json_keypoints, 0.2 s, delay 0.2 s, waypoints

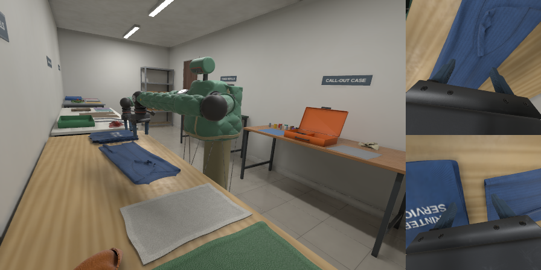R 529 -386 913, -1 16 -99, -5 99 16, 80. L 627 82 981, 0 0 -100, 94 35 0, 80. Base. Camera 1086 1146 1264, -65 -72 -24, -75 66 6
{"right": {"points": [530.7, -404.7, 1031.5, 531.3, -435.0, 905.1, 526.8, -336.7, 920.9]}, "left": {"points": [627.0, 81.9, 1101.0, 673.5, 99.6, 981.0, 579.9, 65.0, 981.1]}, "base": [0.0, 0.0, 0.000]}

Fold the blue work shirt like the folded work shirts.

{"right": {"points": [534.2, -396.0, 1031.2, 537.8, -423.7, 904.2, 530.1, -325.3, 922.1]}, "left": {"points": [626.6, 82.8, 1100.9, 673.4, 100.6, 980.8, 579.2, 65.7, 981.0]}, "base": [-0.1, -0.1, 0.000]}
